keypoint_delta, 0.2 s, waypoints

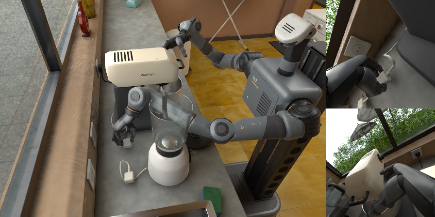R 51 541 981, -2 39 -92, -100 8 5, 96, tips 17 -13 122, 29 106 124, 6 107 125, -18 107 121. L -151 779 650, 22 92 -32, 97 -17 17, 29, tips 16 -27 122, 26 -73 125, 6 -72 124, -13 -40 63. Camera 829, 1 67 74, 100 -1 0

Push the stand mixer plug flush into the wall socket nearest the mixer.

R500500500 L500498500472506496528496505t508451472i498530489m500527488r500500498
